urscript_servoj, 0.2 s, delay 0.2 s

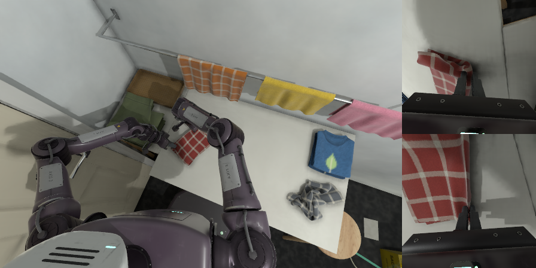R joints 79 -5 -125 47 -57 14 14, 550 -9 26, 0 0 -100, 69 72 0, 4. L joints 71 39 -110 87 -40 9 95, 448 97 24, -6 -46 -89, 64 66 -39, 11. Torso joints 820. Base. Camera 192 -157 988, 32 10 -94, 4 -100 -9
servoj([1.3844, -0.0959, -2.1797, 0.8135, -0.9929, 0.2444, 0.2372]) # right
rq_move(246) # right
servoj([1.2466, 0.6888, -1.9241, 1.5178, -0.6976, 0.1592, 1.6568]) # left
rq_move(230) # left
set_torso([0.820])
set_base([0.000, 0.000, 0.0000])

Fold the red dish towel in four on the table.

servoj([1.3827, -0.0967, -2.1811, 0.8103, -0.9923, 0.2458, 0.2359]) # right
rq_move(191) # right
servoj([1.2473, 0.6918, -1.9241, 1.5211, -0.6978, 0.1596, 1.6568]) # left
rq_move(191) # left
